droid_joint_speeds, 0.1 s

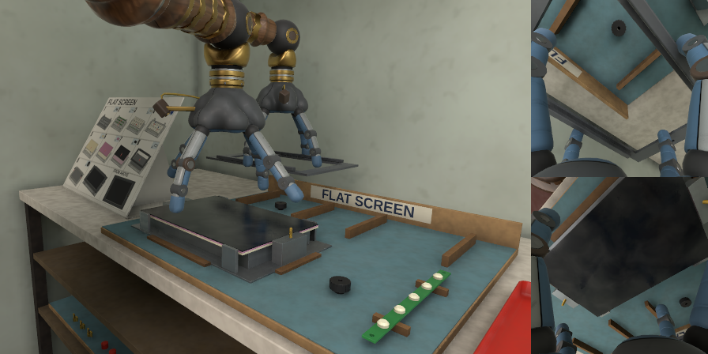R joints -13 9 -21 85 3 -93 23, 529 30 878, 0 0 -100, 98 20 0, 195, tips 0 -111 178, 145 0 158, 0 109 179, -146 0 158. L joints 0 38 -14 45 9 -82 14, 793 169 908, 0 0 -100, -100 -8 0, 195, tips 0 108 179, 115 0 177, 0 -108 179, -115 0 177. Torso joints 638. Camera 145 -500 1026, 66 73 -18, 75 -67 2

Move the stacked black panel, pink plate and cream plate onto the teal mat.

[-0.01, 0.02, 0.00, -0.24, 0.01, 0.22, 0.00, 0.00, 0.000, 0.000, 0.000, 0.000, 0.000, 0.000, 0.000, 0.000, 0.000, 0.000, 0.000, 0.000, 0.00, 0.00, 0.00, -0.01, 0.00, 0.00, 0.00, 0.07, 0.000, 0.000, 0.000, 0.000, 0.000, 0.000, 0.000, 0.000, 0.000, 0.000, 0.000, 0.000, 0.000]
